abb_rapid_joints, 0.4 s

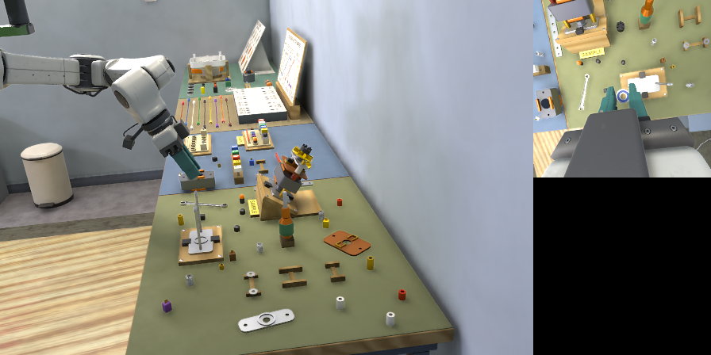R joints -57 75 90 119 -54 -83 -58, 800 -21 172, 46 -2 -89, -5 -100 -1, 25. Torso joints 436. Base. Camera 810 -1101 608, 14 91 -40, 98 -17 -6
MoveAbsJ [-57.3,75.5,89.7,118.8,-54.2,-82.7,-57.6], vmax, fine, tool0;
g_MoveTo 24.6;
Set_torso [435.6];
Set_base [0.0,0.0,0.0];

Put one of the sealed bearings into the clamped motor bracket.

MoveAbsJ [-48.3,71.9,92.6,115.6,-48.2,-83.5,-63.7], vmax, fine, tool0;
g_MoveTo 0.0;
